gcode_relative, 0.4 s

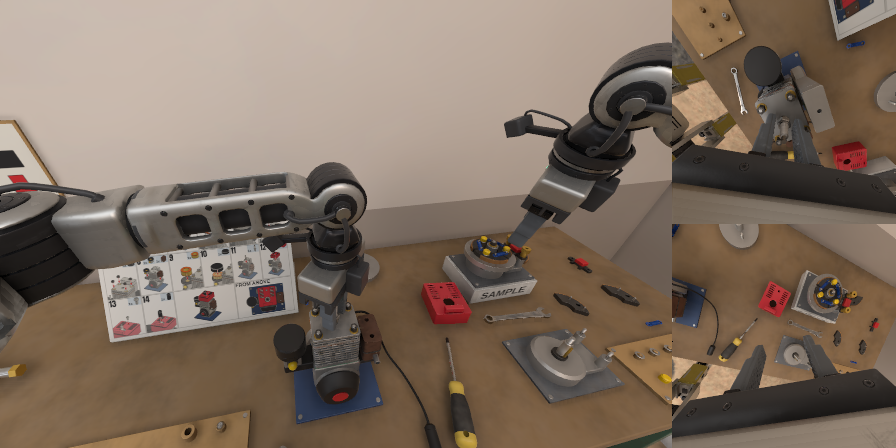R 409 -362 317, 28 -11 -95, 54 -80 25, 53. L 383 -51 201, 0 1 -100, 82 -58 -1, 24. Base. Camera 128 -14 542, 82 -13 -55, -16 -99 0

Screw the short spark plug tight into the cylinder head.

T2 G91 G1 X0.0 Y0.0 Z0.0 A0.0 B-0.3 C50.2 S23.9
